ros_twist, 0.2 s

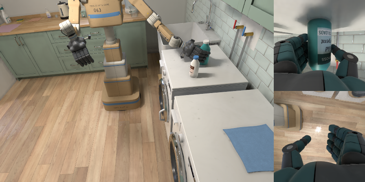R 636 -96 1043, 0 25 -97, 99 10 2, 60, tips 0 -44 181, 43 41 184, 14 41 184, -14 41 184, -43 41 184. L 556 838 942, 25 89 -38, -96 27 0, 68, tips 0 48 180, 43 -45 184, 14 -46 184, -14 -45 184, -43 -45 184. Camera 1801 325 1683, -75 -5 -66, 2 100 -10

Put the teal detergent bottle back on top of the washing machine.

right_twist: {linear: {x: -0.004, y: -0.006, z: 0.002}, angular: {x: 0.00, y: 0.00, z: 0.00}}
right_gripper: {position: 0.061}
right_thumb: {thumb_x: 0.000, thumb_y: 0.000, thumb_z: 0.000}
right_index: {index_x: 0.000, index_y: 0.000, index_z: 0.000}
right_middle: {middle_x: 0.000, middle_y: 0.000, middle_z: 0.000}
right_ring: {ring_x: 0.000, ring_y: 0.000, ring_z: 0.000}
right_little: {little_x: 0.000, little_y: 0.000, little_z: 0.000}
left_twist: {linear: {x: -0.001, y: -0.003, z: -0.028}, angular: {x: 0.00, y: 0.00, z: 0.00}}
left_gripper: {position: 0.053}
left_thumb: {thumb_x: 0.000, thumb_y: 0.000, thumb_z: 0.000}
left_index: {index_x: 0.000, index_y: 0.000, index_z: 0.000}
left_middle: {middle_x: 0.000, middle_y: 0.000, middle_z: 0.000}
left_ring: {ring_x: 0.000, ring_y: 0.000, ring_z: 0.000}
left_little: {little_x: 0.000, little_y: 0.000, little_z: 0.000}
